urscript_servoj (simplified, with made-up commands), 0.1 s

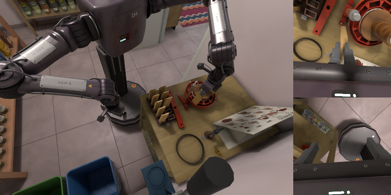R joints 109 69 -129 130 -70 -8 -149, 335 -274 877, 0 0 -100, -89 -45 0, 110. L joints 118 16 -131 75 -66 34 -34, 586 145 1003, 0 0 -100, 0 100 0, 8. Torso joints 733. Base. Camera 636 -368 1618, -32 36 -87, 67 74 6
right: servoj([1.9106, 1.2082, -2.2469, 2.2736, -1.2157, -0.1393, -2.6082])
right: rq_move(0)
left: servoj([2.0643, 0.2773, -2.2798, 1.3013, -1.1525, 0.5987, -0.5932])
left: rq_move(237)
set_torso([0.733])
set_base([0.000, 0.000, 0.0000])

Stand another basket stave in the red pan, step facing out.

right: servoj([1.9115, 1.2095, -2.2468, 2.2743, -1.2169, -0.1388, -2.6085])
left: servoj([2.0490, 0.3158, -2.3100, 1.2049, -1.1905, 0.6199, -1.0842])
left: rq_move(255)
set_base([0.000, 0.000, -0.0004])
